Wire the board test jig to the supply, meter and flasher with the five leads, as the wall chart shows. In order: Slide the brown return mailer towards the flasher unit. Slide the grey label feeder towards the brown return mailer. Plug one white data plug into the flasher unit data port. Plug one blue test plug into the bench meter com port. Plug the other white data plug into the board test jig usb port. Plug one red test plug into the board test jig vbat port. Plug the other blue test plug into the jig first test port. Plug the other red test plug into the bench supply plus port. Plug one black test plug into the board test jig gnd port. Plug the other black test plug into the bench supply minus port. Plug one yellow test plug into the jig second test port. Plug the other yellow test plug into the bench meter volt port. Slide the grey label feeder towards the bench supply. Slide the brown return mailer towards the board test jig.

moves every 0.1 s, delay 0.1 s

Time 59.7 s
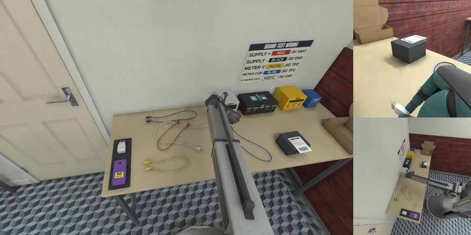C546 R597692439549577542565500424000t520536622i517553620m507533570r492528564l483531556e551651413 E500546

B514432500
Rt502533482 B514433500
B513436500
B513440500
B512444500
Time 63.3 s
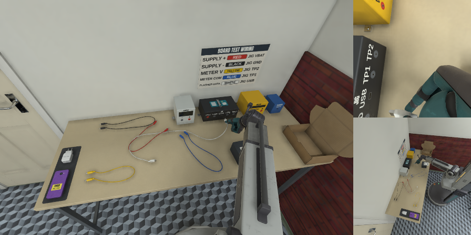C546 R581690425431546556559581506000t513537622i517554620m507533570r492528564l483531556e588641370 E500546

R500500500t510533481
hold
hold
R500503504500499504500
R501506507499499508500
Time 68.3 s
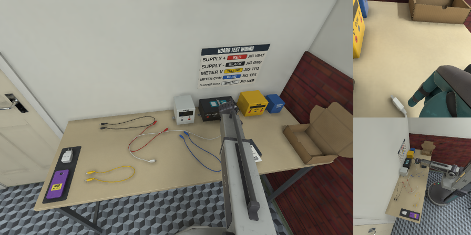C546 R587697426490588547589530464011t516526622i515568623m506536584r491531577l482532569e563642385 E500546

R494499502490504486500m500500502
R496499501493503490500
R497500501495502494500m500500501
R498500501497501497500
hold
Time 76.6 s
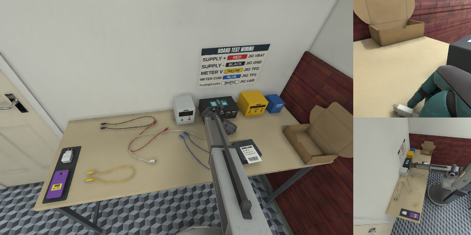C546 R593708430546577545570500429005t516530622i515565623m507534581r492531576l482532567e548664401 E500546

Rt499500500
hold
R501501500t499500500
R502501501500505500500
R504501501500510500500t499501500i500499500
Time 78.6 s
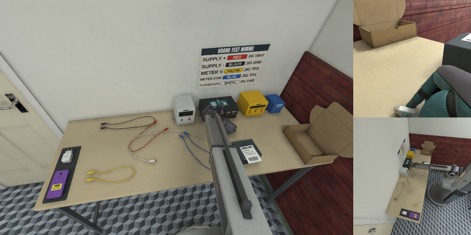C546 R594708430550577540562500422000t516539621i516559622m506533578r492529570l484530561e549664406 E500546

Rt500508498i501491498m501499496r500499496l500500498
R500500500t501511497i502489497m501499496r500500496l500501499
R500497500t501514495i502485496m500500496l500501499
R501493500t501511496i502489497m500500497
R501490501t500509497i501493498m500500497r500501497
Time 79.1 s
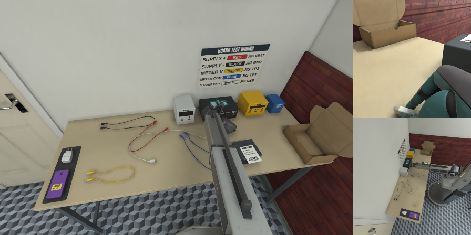C546 R594707430550576540563500422000t516538622i516557621m507532572r492528566l483531557e549664406 E500546

R501488500t500507498i500496499m500500499r500501498
R500488500t500505498i500498499m500501502r500501499l501500503
R500488500t501505498m500501504r499501502l501500504
R500492501m500501505r499501503l500500505
Rm500501504r499500503l500500505
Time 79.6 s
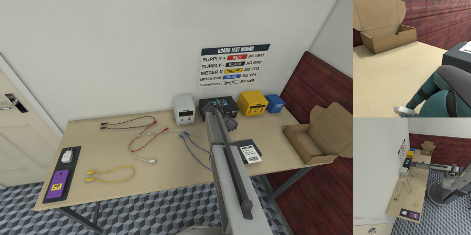C546 R594701430550577540563500422000t516538622i516558622m507533574r492529567l483531559e549658405 E500546

Rt501504499i500498500m500501504
Rt500503499i500499500r500500502l501500504
R501500500m500500503r500500502
R500499499502497502500i500499500m499500503l500501504
R499496498504494504500t501504499i501496499
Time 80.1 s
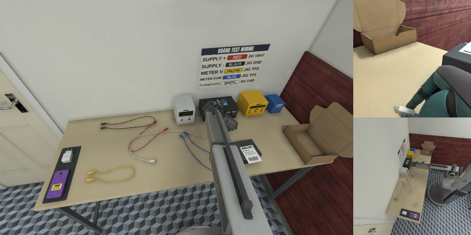C546 R594701430550577541563500422000t516538622i516559622m507534579r492530572l483531564e549658406 E500546

R498493496506491507500m500500501r500500499l500501501
R497492495508487509500t501505499i501495499m500500499r500500498
R496492494511483513500t500507498i500494499r500500497l501500499
R495492493512479517500t501511496i501490497m500499496r500499496l501500498
R494493492511477519500m500499496r500499496l501500496
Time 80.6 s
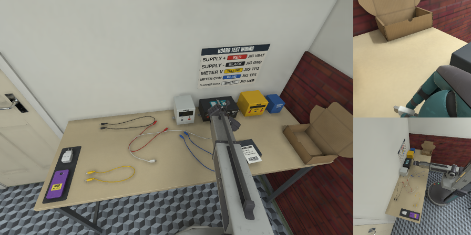C546 R591697428524575561577524441000t516538622i516558622m506534579r492530572l482531564e553650390 E500546

R494495492510476521500t501510497i501492498m500499496r500499496l501500496
R494496494509475522500t501509497m500499496r500499496l501500497
R494496495507475522500t501511496i502489497m501499496r500500496l501500498
R495496496505476522500t501509497i501493498m501500496l501500498
R495496497503477522500t501507498i501495499m500500499l501500500
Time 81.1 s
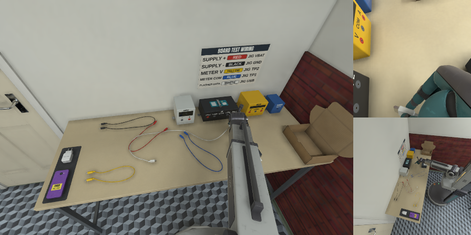C546 R586694425472564571579558479000t516539622i516558621m507532574r492528567l483531559e570642369 E500546

R495495498502479520500t500506498i500497499m500501502r500501500l501500502
R496495498501483516500t501505498i500498499m500501504r499501502l500500504
R497497499500488511500m500501506r499501504l500500505
R498499500499492507500t500504499i500498500m500501506r499501504l500500506
R499500500499495504500t500503499m499501505r500501504l500500505
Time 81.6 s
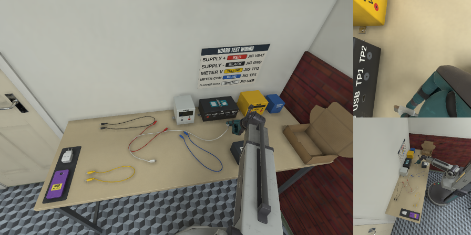C546 R582691423432547557559580505000t516539623i516559622m507533577r492530570l483531562e588642367 E500546

R500500500500498502500i500499500m499501504l500501504
Rm500501504r500500502l500501503
Rl500501503
Rt499503499m500501503r500500501
R500502504499500503500r500500501
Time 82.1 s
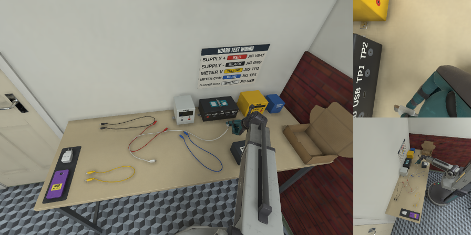C546 R582691423430545555557582506000t516538623i516560622m507535582r492530574l482532566e590642368 E500546

R500505508499499507500l501500502
R501509513499499513500t500503499
R501512517499499517500
R500513519498499518500
R500512518498499518500
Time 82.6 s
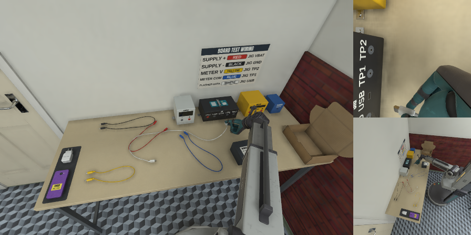C546 R581695429421530553539592505000t516539623i516560622m506535583r492530576l482532568e597648374 E500546

R501509514498499514500
R501506509499499510500
R500505506499497509500
R500504506498495510500
R500503506498494510500
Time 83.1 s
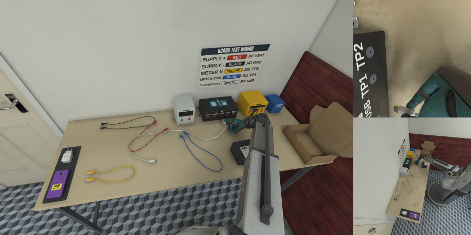C546 R581699434414512550516599503000t516539623i516560622m506535583r492530576l482532568e606657383 E500546

R500503506498494510500
R500503506498494511500
R500504505498494511500
R500503503
R501501502499499502500
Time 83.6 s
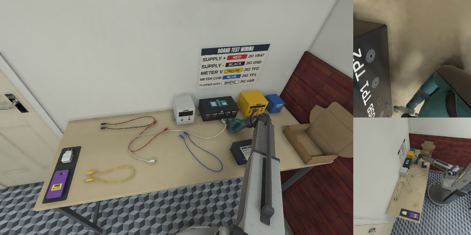C546 R580700437409497540496600500000t516539623i516560622m506535584r492530576l482532568e615665392 E500546

hold
R500500500
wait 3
R499499501
hold
hold
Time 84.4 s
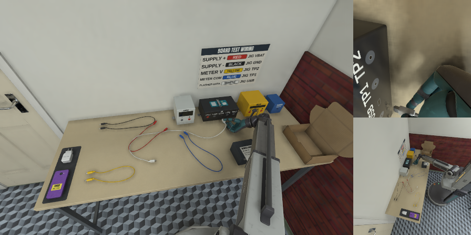C546 R580700437408496540496600499000t516539623i516560622m506535584r492530576l482532568e615666393 E500546

hold
R498501504500502500500
R497501507499504499500
R496501509498505498500
R496501509499505498500
R498501509499503499500
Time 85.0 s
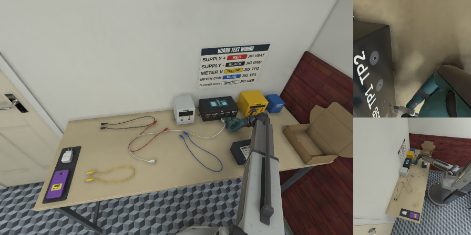C546 R579700440410498544497600498000t516539623i516560622m506535584r492530576l482532568e613665393 E500546

R499501508
R499500507
R499500506
R499500505
R499500504
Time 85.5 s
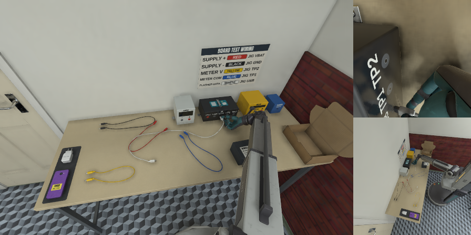C546 R578700443412499547498600497000t516539623i516560622m506535584r492530576l482532568e612665396 E500546

hold
R500500501i500498500l501500500
Rr500500499
Rm500499499r500500498l500500499
hold
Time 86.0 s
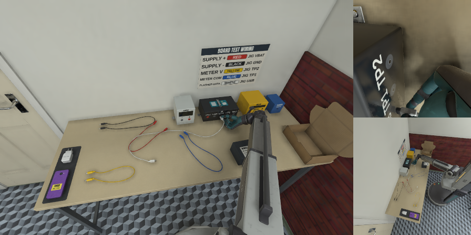C546 R578700445412499547498600497000t516539622i516560622m506535584r492530576l482531568e612665397 E500546

hold
hold
hold
hold
hold
hold
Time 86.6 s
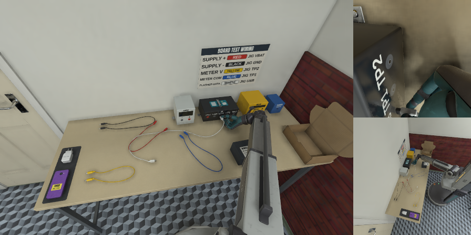C546 R578700445412499547498600498000t516539622i516560622m506535583r492531575l482531567e612665397 E500546

hold
hold
hold
Rl501501501
Rm500500501r499500500
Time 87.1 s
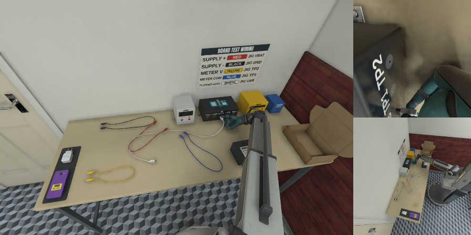C546 R578700445412499547498600498000t516539622i516559622m506535583r492531575l482531567e612665397 E500546

hold
Rr500500501l500500501
hold
Rl501500501
hold
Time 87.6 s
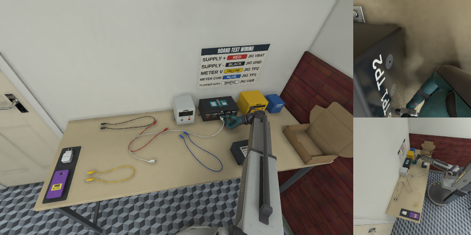C546 R578700445412499547498600498000t516539622i516559622m506535584r492531576l482532568e612665397 E500546

R500500499
R500500497m500501501
R501500496
R501500495i500497499
R501500496t501509497i501490498m500499500r500500499
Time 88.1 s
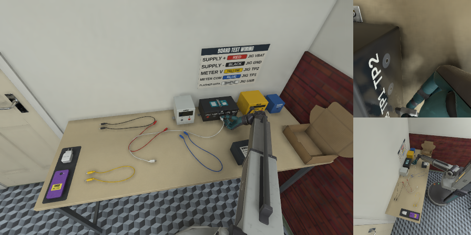C546 R578700444412499547498600498000t516539622i516560622m506536584r492531576l482532568e612665396 E500546

R501500497t502516494i503483495m500498496r500499496l501500497
Rt503522490i504477492l501499496
Rt503523489i504479492m501498496r500499496
Rt503525488m501499496r500499496l501500496
Rm500499496r500499496l501500496
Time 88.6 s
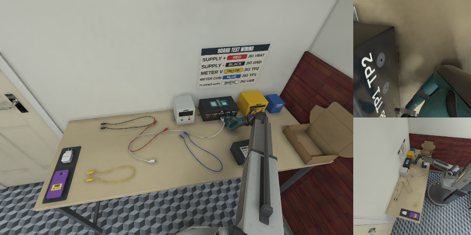C546 R579700442412499547498600497000t516538623i517556621m506534581r492530573l483531565e612665395 E500546

Rm500499496r500499496l501500496
Ri504479492m500499496r500499496l501500496
Rm500499496r500499496
R500501499499502503500t504524489m500499496r500500496l500500498
R499501499496505507500m500499496
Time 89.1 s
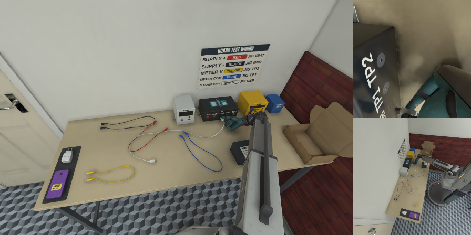C546 R579700442412499547498600497000t516539622i516557621m507533576r492528567l483531558e612665395 E500546

R499501501496505507500m500499496r500500497
R499500505
R499500507m500500497r499501498l501500500
R499500507
R500500506
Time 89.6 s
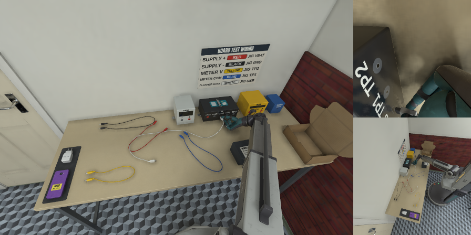C546 R578701444415494552490599494000t516539623i516557621m507532571r492529564l483531557e612667395 E500546

R500500505
Rt505527486i505476490
Rt506531483i505472487
Rt507535479i507468484
Rt508539475i508464480
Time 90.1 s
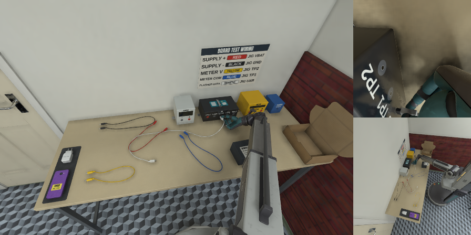C546 R578701445415494552490599494000t515540622i517557621m507532570r492529564l483531557e612667396 E500546

Rt509543470i509459475
R498499502499503500500t510543469i510458474
R496499501498508499500
R496499501496506500500i510458473
R498498503494501503500
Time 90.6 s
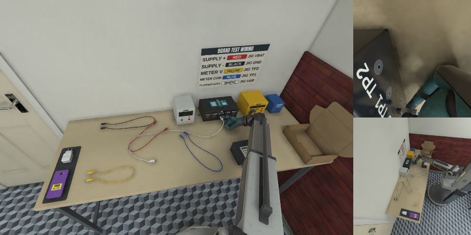C546 R578700445418496557490599492000t515541622i516557621m507532570r492529564l483531557e610666394 E500546

R500499505495496500500
R500499505498493495500
R500500504502493496500
R500502504505495501500
R499503503506498505500
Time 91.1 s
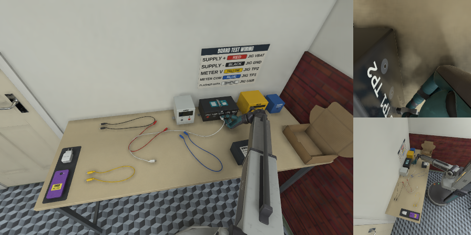C546 R579700445413500550493599488000t515541622i516558621m507532570r492529564l483531557e612664399 E500546

R498503503506502506500
R497502502505505501500
R496500502503507495500
R496500502500507496500
R496499503496506500500
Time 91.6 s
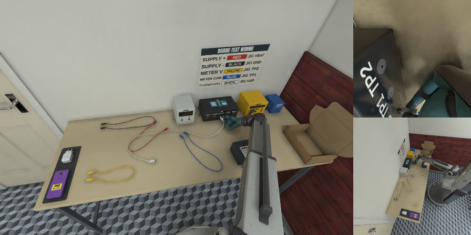C545 R578701445416494554491600497000t515541622i516558621m507532570r492529564l483531557e611667395 E500546

R497499504495501502500
R499499505497496501500
R500500505499496501500
hold
R498500504501499500500
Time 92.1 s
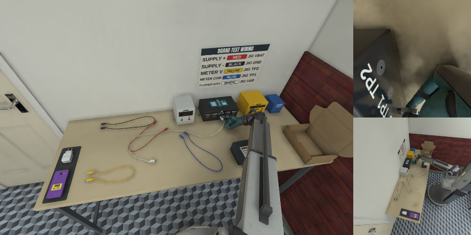C545 R578700445416496554490599491000t515541621i516558621m507532570r492529564l483531557e611666396 E500546

hold
R498500504500500500500
hold
hold
R498500502
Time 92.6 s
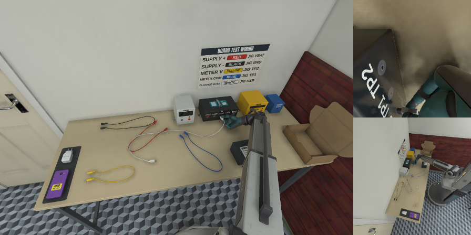C545 R578700445416496554490599491000t515541621i516558621m507532570r492529564l483531557e611666397 E500546

R498500499
R499500497
R500500495t510541471i510458474
R501501495t509535478i508464481r500500498l500500499
Rt507528485i506472488m501499498r500499497l500500498
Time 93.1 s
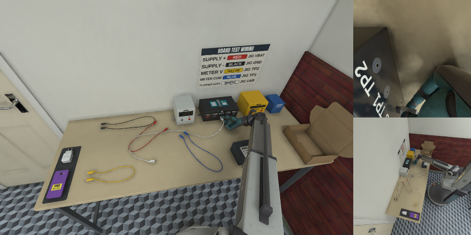C546 R578700444416496554490599492000t517541622i516558621m507532570r492529564l483531557e611666394 E500546

R500500500t504522490i504479492
Rt501522490m500500499r500500499l501500500
Rt499522490m500501501l501500502
R500500500
hold
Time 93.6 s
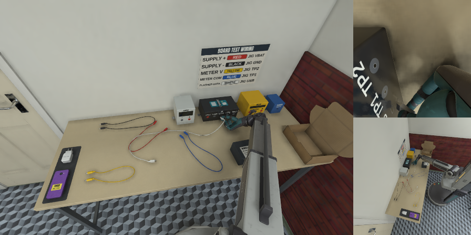C546 R578700443416496554490599492000t521541622i516558621m507532569r492528563l483531555e611666394 E500546

Rt499520491i504480493
R500500500t499509496i501491497
R500500499t501500500i500501500l500500499
Rt500500499l500500499
R500500499i500501500l501500500
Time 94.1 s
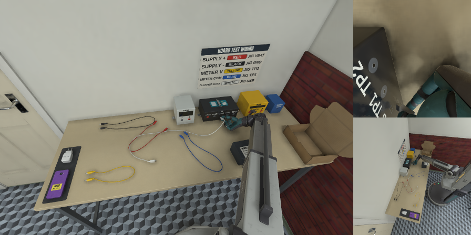C546 R578700443416496554490599492000t521539623i516558621m507533570r492528563l483531556e611666394 E500546

Rt500500499l500500501
hold
Rt500501500
hold
Rt494503499i500498499m499504517r499503515l500502515
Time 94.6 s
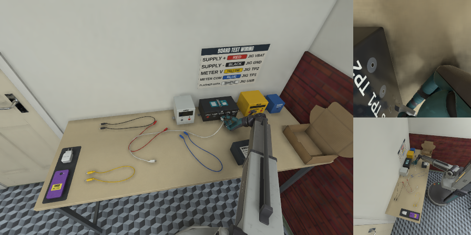C546 R578700442416496554490599492000t521538622i516560622m507533570r492528563l482531556e611666393 E500546

Rt495507497i501493498m499503515r499502513l500501513
R501500500503498497500t497511495i502488497m500501506r499501505l501501506
R501500500507496494500t502520491i503479493m500499496r500499496l501500497
R501500500509495493500t505532481i507466484r500499496l502500496
R500500500509494493500m500499496r500499496l502500496
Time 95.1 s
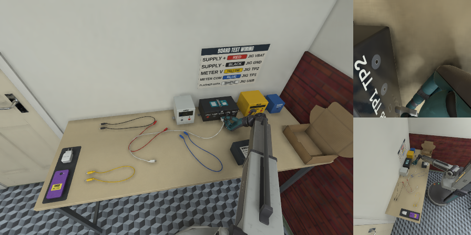C546 R578700442413498550496600498000t517539622i516557621m507534580r492530572l482531564e611666393 E500546

R500499499509494493500t504525487i504476490m500499496r500499496l501500496
R500499499510494492500t503518492i503484495m500499496r500499496l501500496
R500500502507496494500t502513495i501489497m500499496r500499496l500500497
R499500506t502509496i500493498m500499496r500500496l500500498
R499500507t501507497i500496499m500500496
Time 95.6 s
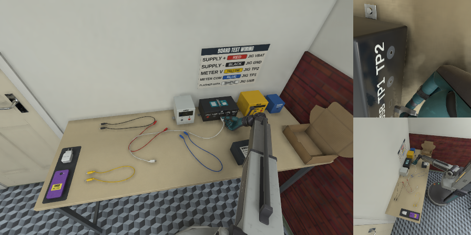C546 R578700442409502542508599513000t518539622i517557621m507533574r492528568l483531558e610665393 E500546

R499500507t499505498i500498500m500500499r500501498l501500501
R499500505t498504499i500499500m500500502r500501500l501500503
R499500503t498503499m500501505r500501502l501500505
R500501502m500501506r500501504l500500506
Rm500501505l500500505
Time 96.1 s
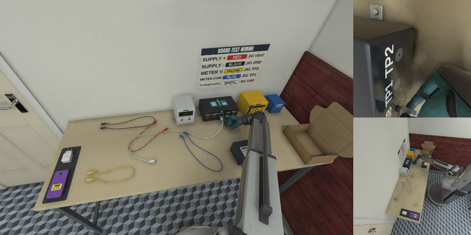C546 R578700445409502541508599513000t517538622i516559622m507533575r492529568l483531560e610665395 E500546

R500500501t501505498i501496499
Rt502506498i501495499m500500501
Rt503508497i501493498m500500498r500500497l501500500
R500500499t503512495i501488496m500499497r500499496l501500498
R500500497t503515494i502485495m500499496l501500497
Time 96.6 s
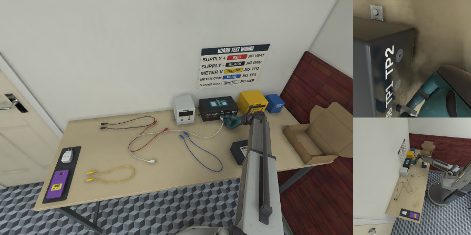C546 R578700445409502542508599513000t518539622i516559622m507534578r492530571l483531563e610665395 E500546

R501500497497499502500t503519492i503481494m500499496r499499496l501500497
R501500499492498504500t504528484i506471487r499500496
R502500501489498504500t505534479i508465482m500500497l500500499
R502499501489498504500t502527485i505472488m500500497r500500497l500500499
R501499500492498503500t500518491i504480493m500500497r500500496l500500498
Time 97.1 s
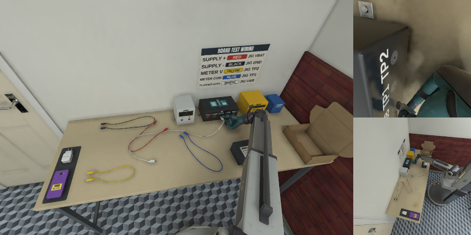C546 R579700444408502539502600501000t522541621i516557621m507533572r492529566l483531558e612664398 E500546

Rt497512495i502487496
Rt497509497i502491498
Rt497508497i501493498r500500499l501500501
Rt499522489i503480492m500500503r500501501l501500503
Rt503535478i507466483
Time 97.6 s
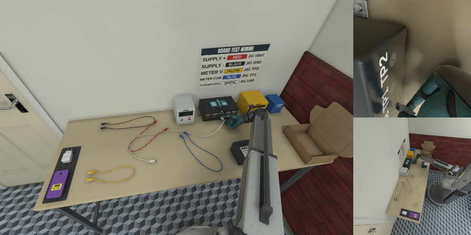C546 R579700443407502538500600496000t521539622i517557621m507533570r492529563l482531556e613664400 E500546

Rt504541471i507459474m500500501
Ri505458473m500500499r499500498l501500500
Rt505541471i509458473m500500498
Ri510459474
Rt501539473l501501500
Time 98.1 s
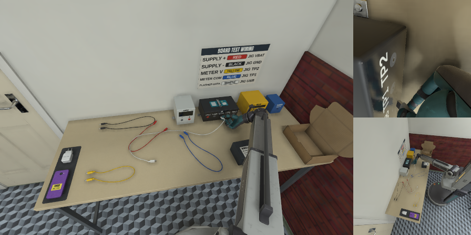C546 R579700444407502538500600496000t525542620i517557621m507532571r492529564l483530558e613664400 E500546

hold
Rt493534476i510460474m500500499
Rt482502502i502492496
Rt485499505i501494497m500500503r500500501l501500503
Rt485497506i501496498m500500504
